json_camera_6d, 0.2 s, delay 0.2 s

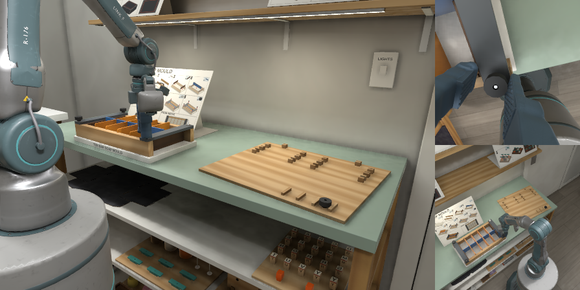R -224 -34 967, -1 96 30, 40 28 -87, 38. Base. Camera 359, 1 -95 -30
{"arm": {"position": [-0.224, -0.034, 0.967], "rotation": [0.917, -0.106, 0.385, 0.399, 0.277, -0.874], "gripper": 0.038}, "base": [0.000, 0.000, 0.000]}

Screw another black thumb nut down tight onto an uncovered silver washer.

{"arm": {"position": [-0.224, -0.034, 0.967], "rotation": [0.915, -0.109, 0.389, 0.403, 0.276, -0.872], "gripper": 0.000}, "base": [0.000, 0.000, 0.000]}
